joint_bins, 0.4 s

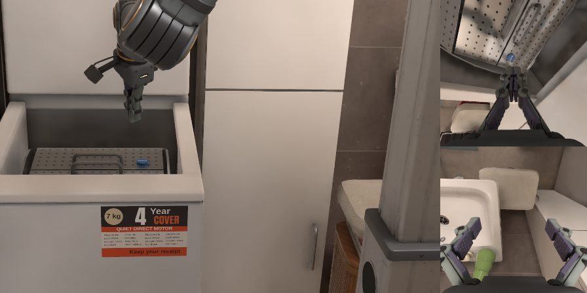R joints 25 0 90 0 -115 0, 532 -215 1016, 0 0 -100, 0 100 0, 106. L joints 0 33 83 34 -65 -64, 494 420 869, 32 1 -95, 82 50 28, 0. Torso joints 871. Camera -917 410 1408, 91 -11 -40, -10 -99 4

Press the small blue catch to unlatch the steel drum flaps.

128 128 128 128 128 128 255 137 118 100 140 156 50 0 128
